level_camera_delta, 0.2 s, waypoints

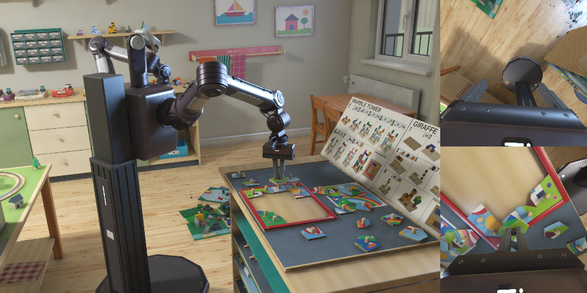R 193 593 1396, 1 100 0, -93 1 36, 11. L -278 463 1869, 0 100 0, 74 0 -68, 110. Base. Camera 667, -1 32 95, 100 4 0

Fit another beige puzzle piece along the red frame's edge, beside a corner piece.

R460500458500517501489 L500500500
